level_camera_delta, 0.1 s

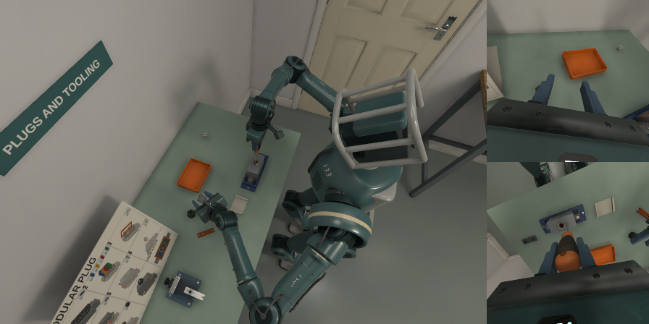R 68 826 566, 0 100 -1, -45 -1 -89, 33. L -156 973 398, -54 57 62, 75 -1 67, 50. Base. Camera 1096, 1 86 51, 100 -2 0

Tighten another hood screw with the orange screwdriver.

R493500479500482500467 L500500500500500500501 B500500500
